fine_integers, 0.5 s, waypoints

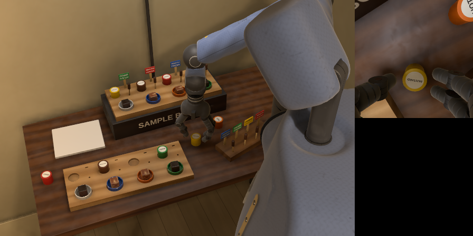R 438 -705 51, 1 0 -100, -100 -6 -1, 55, tips 0 -39 177, 15 38 178, -15 39 178. Base. Camera 110 559 1298, 23 -71 -66, -96 -27 -4
43815,-70542,5144,-22828,21488,-93,5531,0,-3931,17693,1517,3850,17819,-1517,3851,17790,0,0,0

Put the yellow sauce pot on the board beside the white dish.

43893,-70547,3700,-22826,21484,-79,5523,0,-3955,17696,1517,3873,17819,-1517,3881,17794,-2,2,-2
